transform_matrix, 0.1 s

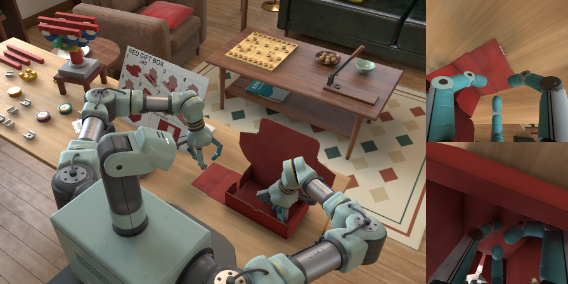R 542 -56 758, 10 25 -96, -98 18 -6, 10, tips 0 1 146, 16 10 108, -16 10 109. L 531 225 804, 1 -27 -96, -3 96 -27, 40, tips 0 28 133, 24 -14 133, -24 -14 133. Base. Camera -249 -412 1806, 59 46 -67, 62 -79 0
right matrix: -0.157 -0.982 0.104 0.542 -0.951 0.179 0.251 -0.056 -0.265 -0.060 -0.962 0.758; gripper: 0.010; thumb: 0.000 0.001 0.146; index: 0.016 0.010 0.108; middle: -0.016 0.010 0.109
left matrix: -1.000 -0.025 0.009 0.531 -0.027 0.962 -0.272 0.225 -0.002 -0.272 -0.962 0.804; gripper: 0.040; thumb: 0.000 0.028 0.133; index: 0.024 -0.014 0.133; middle: -0.024 -0.014 0.133
base: 0.000 0.000 0.000

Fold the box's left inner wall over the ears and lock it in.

right matrix: -0.161 -0.982 0.096 0.540 -0.952 0.180 0.246 -0.057 -0.259 -0.052 -0.964 0.748; gripper: 0.018; thumb: 0.000 -0.013 0.153; middle: -0.016 0.010 0.108
left matrix: -1.000 -0.026 0.010 0.532 -0.028 0.962 -0.272 0.225 -0.003 -0.272 -0.962 0.769
